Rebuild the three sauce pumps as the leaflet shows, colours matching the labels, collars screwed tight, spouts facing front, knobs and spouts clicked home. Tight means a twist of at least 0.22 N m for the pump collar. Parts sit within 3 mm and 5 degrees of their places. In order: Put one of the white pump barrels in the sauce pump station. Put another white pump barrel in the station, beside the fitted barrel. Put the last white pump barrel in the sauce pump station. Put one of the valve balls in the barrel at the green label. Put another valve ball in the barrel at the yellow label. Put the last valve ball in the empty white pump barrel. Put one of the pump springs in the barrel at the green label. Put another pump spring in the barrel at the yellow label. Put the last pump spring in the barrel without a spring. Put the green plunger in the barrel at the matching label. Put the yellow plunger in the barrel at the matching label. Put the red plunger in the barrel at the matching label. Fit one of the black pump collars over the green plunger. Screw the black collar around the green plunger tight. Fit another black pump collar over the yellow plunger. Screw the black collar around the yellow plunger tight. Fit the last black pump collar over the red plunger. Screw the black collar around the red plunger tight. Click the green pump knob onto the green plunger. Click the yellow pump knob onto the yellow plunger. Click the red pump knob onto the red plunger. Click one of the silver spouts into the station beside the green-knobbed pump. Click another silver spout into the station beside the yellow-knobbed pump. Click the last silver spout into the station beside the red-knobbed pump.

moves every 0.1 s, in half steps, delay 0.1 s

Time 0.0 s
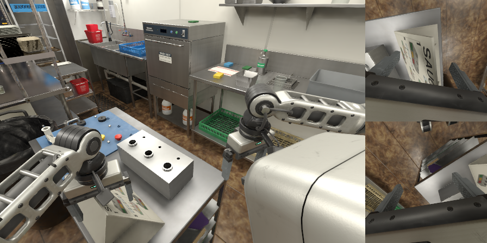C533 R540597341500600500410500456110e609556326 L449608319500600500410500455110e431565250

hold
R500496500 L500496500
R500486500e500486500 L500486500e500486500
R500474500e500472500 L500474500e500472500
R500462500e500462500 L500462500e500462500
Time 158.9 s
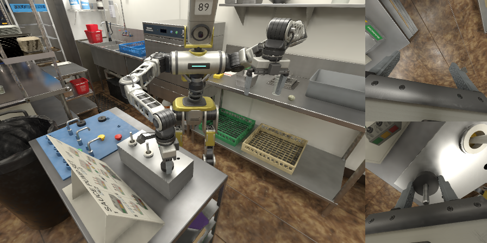C533 R483631374499600500473500596052e442573434 L573570409500600500600500505110e617526465

hold
R500500500500504500500
hold
R500500500500502500490
R500500500500508500500
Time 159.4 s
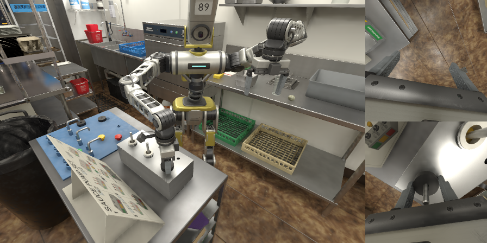C533 R483631374500600500479500598051e442573434 L573570409500600500600500505110e617526465

R500500500500512500500
R500500500500510500500
hold
R500500500500504500500
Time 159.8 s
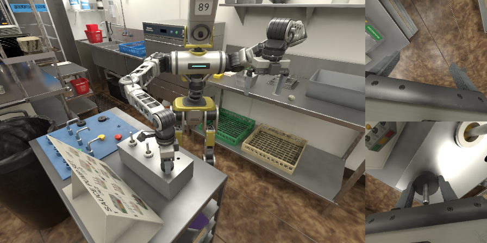C533 R483631374500600500483500599051e442573434 L573570409500600500600500505110e617526465

hold
R500500500500504500519
hold
hold
hold
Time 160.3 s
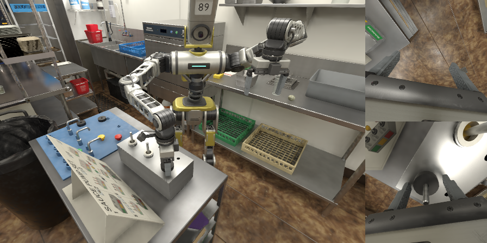C533 R483631374500600500484500599070e442573434 L573570409500600500600500505110e617526465

R500496500
R498474500
R498446502
R491420510500498500500
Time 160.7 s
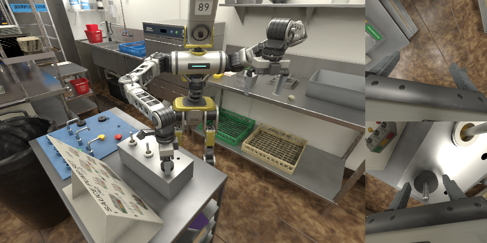C533 R482628374500600500485500599070e441572434 L573570409500600500600500505110e617526465

R479410522500494500500
R455434544500490500500
R436468568500486500500
R424490580500484500500
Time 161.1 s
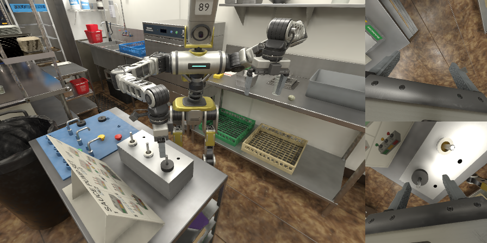C533 R476613381500600500480500598070e434565436 L573570409500600500600500505110e617526465

R423498582502484500500
R423502584502484500500
R423502584502484500500
R423502582502484502500
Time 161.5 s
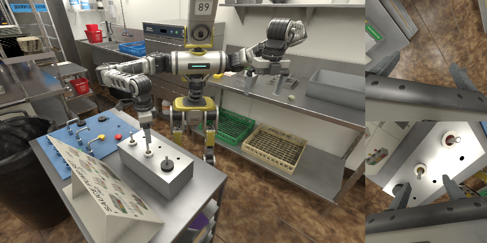C533 R460612399500600499468501595070e413566450 L573570409500600500600500505110e617526465

R423502582502484502500
R423504582502482500500
R423506582502482500500
R423512582502484500500
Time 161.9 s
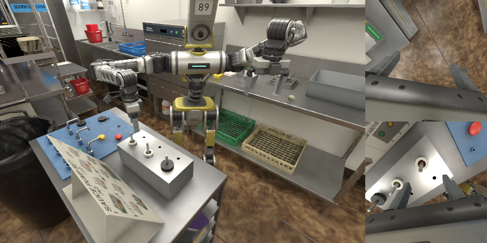C533 R443612416500600499457501590070e398566468 L573570409500600500600500505110e617526465

R425518582502484500500
R426524579500484500500
R426530579500484502500
R426534577502486502500
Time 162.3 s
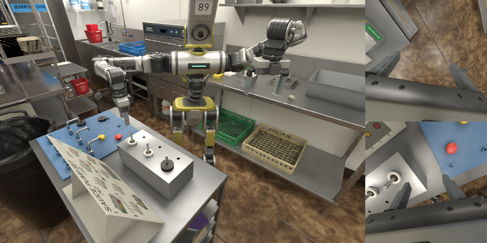C533 R427616433500600499446501584070e390567492 L573570409500600500600500505110e617526465

R428536577502486500500e499496612
R428536577500484500500e509498610
R428534577500484500500e517498603
R428534577500484500500
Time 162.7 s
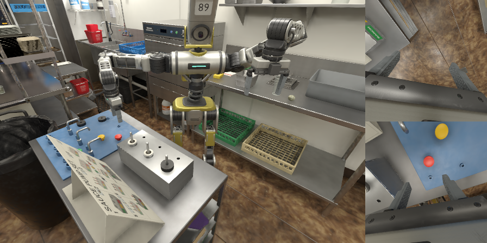C533 R411624450500600500437500578070e389566516 L573570409500600500600500505110e617526465

R428536577500484502500
R426536577500484502500
R428534577500486500500e534494571
R428534577500486500500e532498559
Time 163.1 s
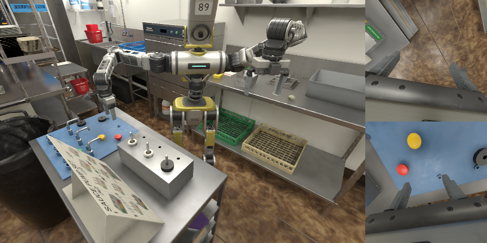C533 R396631467500600500429500570070e395564536 L573570409500600500600500505110e617526465

R428534577500484502500e531498550
R426536577500484502500e527496540
R428536577502484500500e524506534
R430534575500484500500
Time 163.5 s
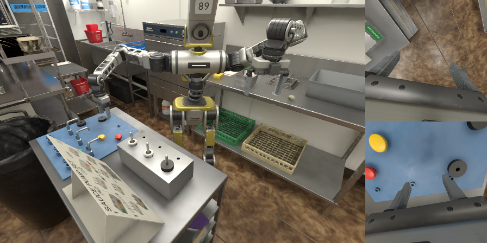C533 R380639483500600500421500562070e402563548 L573570409500600500600500505110e617525465

R435536570500486500500
R449536555500490502500
R464536537500492502500
R483522517
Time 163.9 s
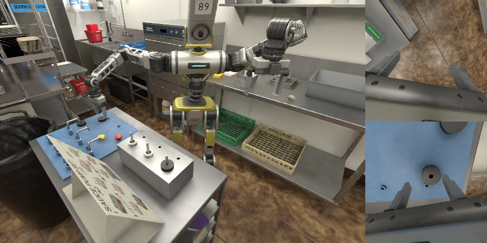C533 R368647496500600500416500554070e405565552 L573570409500600500600500505110e617526465

R495508505
R500500500
hold
R500502500
R502518500
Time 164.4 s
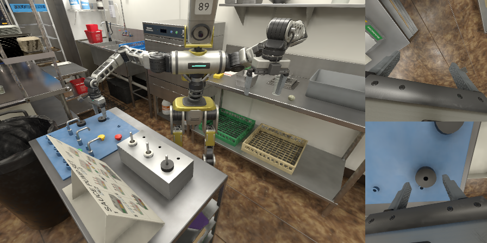C533 R366649498500600500415500553070e405565552 L573570409500600500600500505110e617526465

R502534500e493516495
R500538500e497520492
R500534500
R500520500
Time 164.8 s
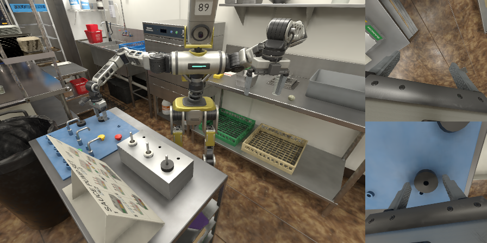C533 R367655498500600500415500553070e404568551 L573570409500600500600500505110e617526465

R500506500
hold
hold
R500500500500500500460
R500500500500500500460
